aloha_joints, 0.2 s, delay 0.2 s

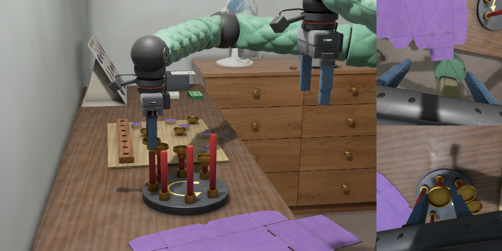R joints 96 19 -93 86 -85 89 -118, 836 60 159, 0 0 -100, 7 -100 0, 44. L joints 109 67 -82 133 113 -103 69, 517 294 324, 0 0 -100, 0 -100 0, 110. Torso joints 575. Base. Camera 843 1270 548, -8 -96 -28, -100 8 0
[1.907, 1.172, -1.434, 2.315, 1.969, -1.803, 1.199, 1.00, 1.677, 0.334, -1.626, 1.495, -1.481, 1.553, -2.054, 0.40, 0.575, 0.000, 0.000, 0.000]

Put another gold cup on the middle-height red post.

[1.907, 1.172, -1.434, 2.315, 1.969, -1.803, 1.199, 1.00, 1.668, 0.335, -1.631, 1.497, -1.489, 1.544, -2.052, 0.31, 0.575, 0.000, 0.000, 0.000]
